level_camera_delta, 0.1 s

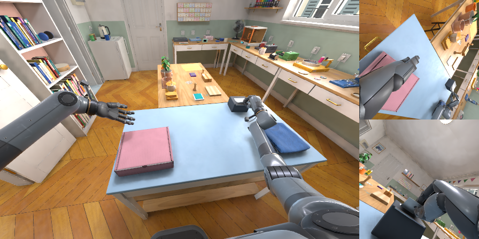R 453 472 685, -1 57 82, 0 -82 57, 0, tips 17 39 122, 24 51 125, 6 52 125, -13 49 120. L -222 341 445, 98 4 19, 11 -91 -41, 22, tips 58 -103 74, 32 -129 104, 6 -153 102, -22 -144 97. Base. Head -9 43. Camera 579, 0 68 73, 100 0 0

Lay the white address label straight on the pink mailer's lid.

R500492503t502512496i499491497m500495498r500501500 L500500500500500500501t501500500i500500499m500500500r500500500 B500500500 E499500
